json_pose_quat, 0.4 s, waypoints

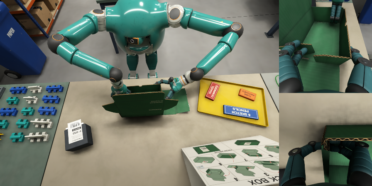R 501 -113 15, 7 -6 -100, -7 100 -7, 6, tips 0 -8 125, 12 15 128, -12 15 127. L 499 117 62, 21 -85 -49, -98 -19 -8, 112, tips 0 64 145, 12 -72 144, -12 -58 147. Base. Camera 863 71 785, -45 -8 -89, -1 100 -9
{"right": {"position": [0.501, -0.113, 0.015], "rotation": [0.034, -0.036, 0.998, -0.033], "gripper": 0.006, "thumb": [0.000, -0.008, 0.125], "index": [0.012, 0.015, 0.128], "middle": [-0.012, 0.015, 0.127]}, "left": {"position": [0.499, 0.117, 0.062], "rotation": [0.294, 0.654, -0.563, 0.411], "gripper": 0.112, "thumb": [0.000, 0.064, 0.145], "index": [0.012, -0.072, 0.144], "middle": [-0.012, -0.058, 0.147]}, "base": [0.000, 0.000, 0.000]}

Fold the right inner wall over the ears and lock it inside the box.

{"right": {"position": [0.502, -0.114, 0.015], "rotation": [0.034, -0.037, 0.998, -0.032], "gripper": 0.000, "thumb": [0.000, 0.003, 0.120], "index": [0.012, 0.004, 0.125], "middle": [-0.012, 0.003, 0.124]}, "left": {"position": [0.498, 0.119, 0.049], "rotation": [0.313, 0.670, -0.550, 0.388], "gripper": 0.097, "thumb": [0.000, 0.063, 0.146], "index": [0.012, -0.061, 0.147], "middle": [-0.012, -0.061, 0.146]}}
